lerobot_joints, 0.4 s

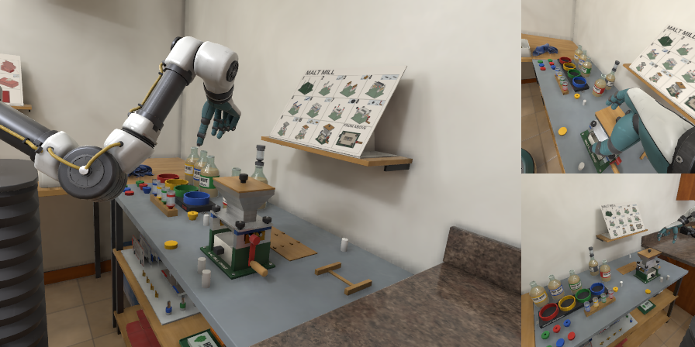R joints 49 35 100 78 -105 0, 518 -267 373, -8 34 -94, 79 60 15, 78, tips 15 0 125, 23 94 126, 6 93 126, -10 40 65, -21 39 59. Torso joints 418. Base. Camera 142 -1021 471, 57 79 -22, 82 -57 8
{"j1.pos": 49.2, "j2.pos": 35.0, "j3.pos": 100.2, "j4.pos": 77.6, "j5.pos": -105.4, "j6.pos": 0.2, "grip.pos": 81, "thumb_x.pos": 14.8, "thumb_y.pos": 0.0, "thumb_z.pos": 124.6, "index_x.pos": 23.3, "index_y.pos": 93.6, "index_z.pos": 125.8, "middle_x.pos": 5.8, "middle_y.pos": 92.6, "middle_z.pos": 125.7, "ring_x.pos": -9.7, "ring_y.pos": 39.7, "ring_z.pos": 65.4, "little_x.pos": -21.3, "little_y.pos": 38.7, "little_z.pos": 59.2, "t1.pos": 418.3, "forward.pos": 0.0, "left.pos": 0.0, "turn_left.pos": 0.0}

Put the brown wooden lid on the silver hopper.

{"j1.pos": 48.4, "j2.pos": 38.1, "j3.pos": 102.9, "j4.pos": 84.6, "j5.pos": -106.3, "j6.pos": 3.5, "grip.pos": 81, "thumb_x.pos": 14.7, "thumb_y.pos": 0.2, "thumb_z.pos": 124.5, "index_x.pos": 23.3, "index_y.pos": 93.5, "index_z.pos": 125.9, "middle_x.pos": 5.8, "middle_y.pos": 92.8, "middle_z.pos": 125.7, "ring_x.pos": -9.7, "ring_y.pos": 39.8, "ring_z.pos": 65.7, "little_x.pos": -20.7, "little_y.pos": 38.7, "little_z.pos": 59.7, "t1.pos": 418.3, "forward.pos": -0.1, "left.pos": 0.0, "turn_left.pos": 0.0}
